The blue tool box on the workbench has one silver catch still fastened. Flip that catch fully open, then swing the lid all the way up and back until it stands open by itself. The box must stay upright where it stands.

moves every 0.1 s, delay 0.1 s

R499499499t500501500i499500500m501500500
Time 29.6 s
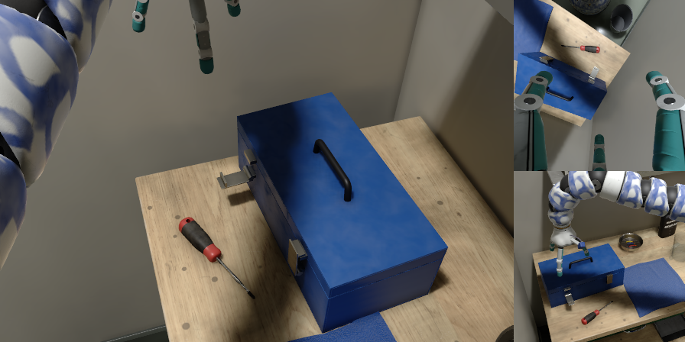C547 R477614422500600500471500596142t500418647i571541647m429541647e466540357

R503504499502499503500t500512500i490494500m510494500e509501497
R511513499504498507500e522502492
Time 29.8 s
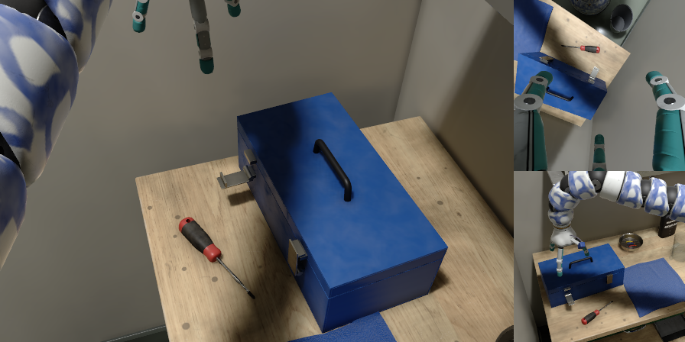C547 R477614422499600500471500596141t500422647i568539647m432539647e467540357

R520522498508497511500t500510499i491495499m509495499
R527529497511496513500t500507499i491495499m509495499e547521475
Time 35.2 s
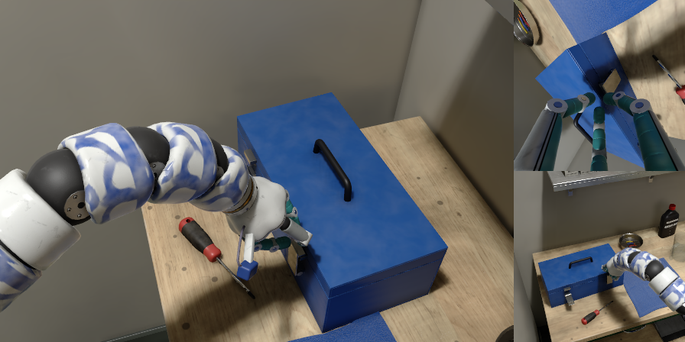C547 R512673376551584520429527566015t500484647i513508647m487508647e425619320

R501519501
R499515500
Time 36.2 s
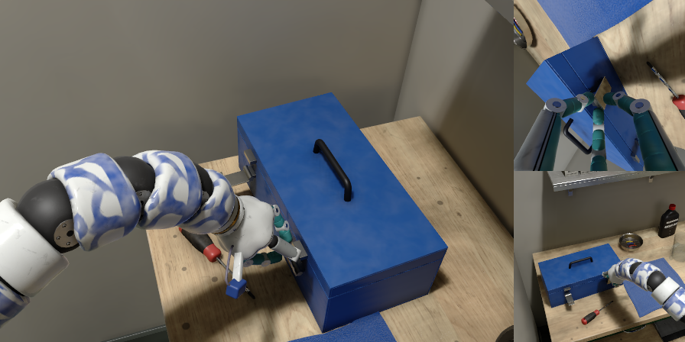C547 R508680374554581521431529566018t500483647i513508647m484508647e420627317

R477520491504500489500
R480524492504500489500t500503498m504500499
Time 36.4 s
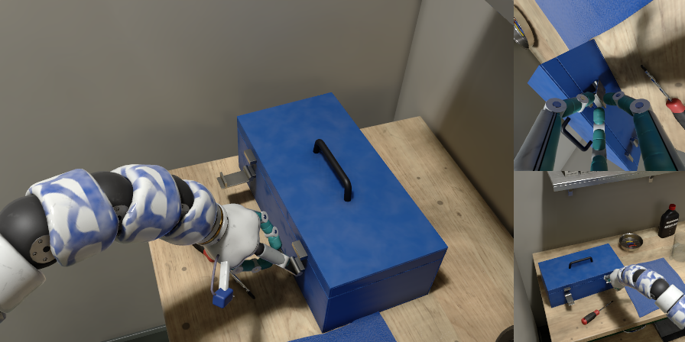C547 R504682373558578523432531567016t500483647i513508647m487508647e414629315

R484525494504500488500
R486527494504500489500t500502499
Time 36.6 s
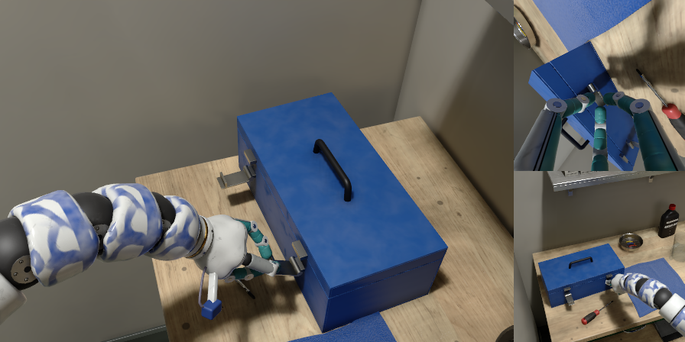C547 R502686372563574525434533567013t500485646i513508647m490509646e409633311

R490524496504500490500m498499501
R494521497503500492500m498500501
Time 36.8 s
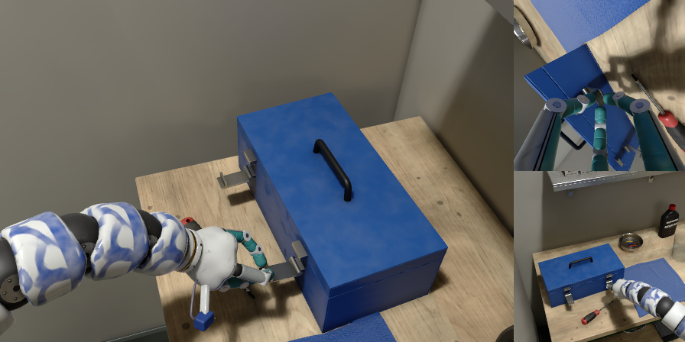C547 R500690371567570526436536568013t500485646i513508647m489508646e405638307

R496515499503500494500t500499501m498500501
R498512499m498501501
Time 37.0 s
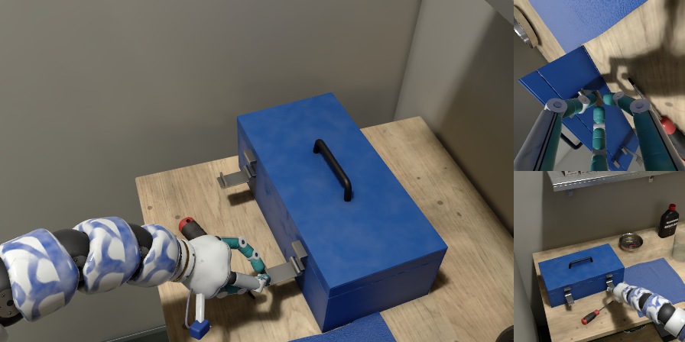C547 R499693371570566527438537569012t500486645i513508647m488507646e403643305

R496506498501500497500
R493499497501500497500t500498501
